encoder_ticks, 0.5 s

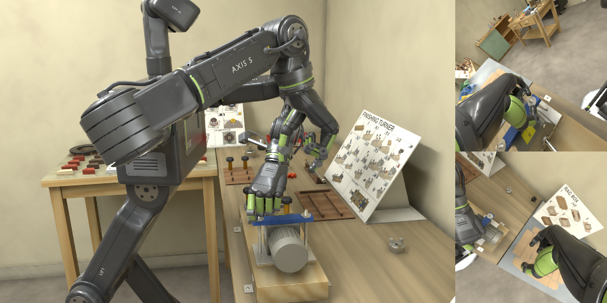R joints 127 68 -98 111 104 -94 27, 385 -301 1169, -33 -10 -94, 90 27 -34, 26, tips 15 18 124, 15 75 126, 7 44 74, -10 40 66, -22 39 60. L joints 96 7 -105 104 107 -36 -16, 291 -152 974, -8 -4 -100, 26 96 -6, 13, tips 17 -27 107, 18 -66 108, 7 -44 64, -10 -42 57, -22 -41 52. Torso joints 450. Base. Camera 399 -996 1407, -20 94 -29, 98 19 -5
3488,2821,931,3311,3233,980,2358,26,15,18,124,15,75,126,7,44,74,-10,40,66,-22,39,60,3141,2126,858,3233,3267,1636,1862,13,17,-27,107,18,-66,108,7,-44,64,-10,-42,57,-22,-41,52,450,0,0,2048

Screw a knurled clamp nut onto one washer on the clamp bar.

3487,2821,931,3311,3233,980,2358,26,15,19,124,15,75,126,7,44,73,-10,40,65,-21,39,60,3170,2135,893,3240,3298,1604,1867,20,16,-23,107,17,-71,107,7,-43,74,-10,-42,63,-22,-40,57,450,0,0,2048
